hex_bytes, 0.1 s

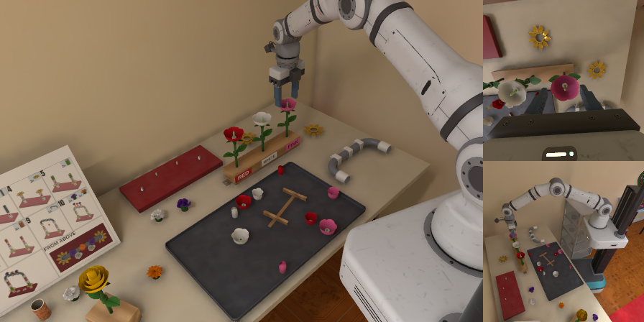R 107 640 1087, 0 100 1, 76 -1 65, 64. Base. Camera 1553, -4 63 77, 100 6 0

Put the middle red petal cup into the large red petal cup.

79570C7DE8067F78906E8800800800
